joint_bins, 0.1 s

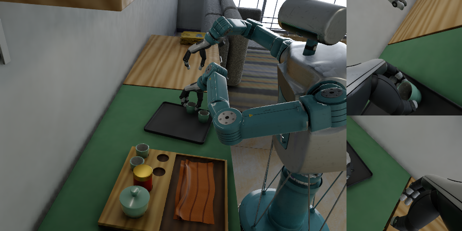R joints 113 68 -83 125 -111 80 -122, 530 -280 151, 0 0 -100, 100 0 0, 39, tips 15 20 125, 21 74 125, 4 74 125. L joints 85 6 -74 98 41 -82 51, 526 -97 39, 0 0 -100, -83 56 0, 36, tips 16 -21 124, 21 -72 125, 4 -71 125. Torso joints 155. Base. Camera 539 1007 659, 5 -85 -52, -99 -10 6

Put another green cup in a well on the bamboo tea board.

128 128 128 128 128 128 128 104 128 128 128 128 128 128 128 128 128 128 128 128 128 128 128 128 56 128 128 128 128 128 128 128 128 128 128 128 128 128
